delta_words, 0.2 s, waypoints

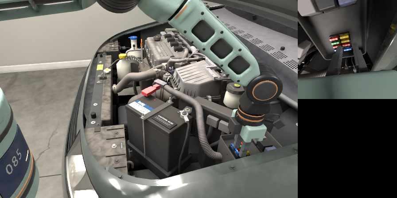R 250 465 433, -1 100 1, 13 1 -99, 24. Camera 1240, -1 53 84, 100 2 0

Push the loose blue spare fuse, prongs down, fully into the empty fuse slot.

R left 8 up 7 near 1 tipright 1
